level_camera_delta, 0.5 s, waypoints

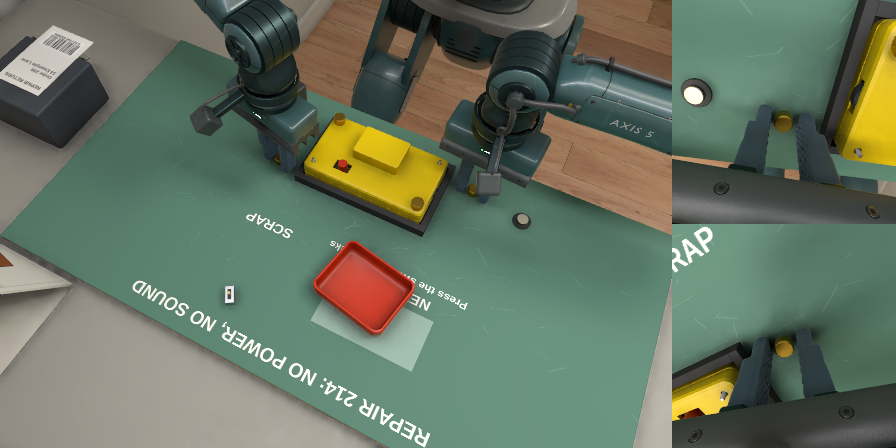R -76 592 430, -1 100 0, -75 0 66, 23. L 184 590 379, 0 100 0, -85 0 52, 23. Base. Camera 617, 0 88 48, 100 0 0

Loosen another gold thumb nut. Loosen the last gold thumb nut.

R503455501500513500505 L498455498500513500505 B500500500
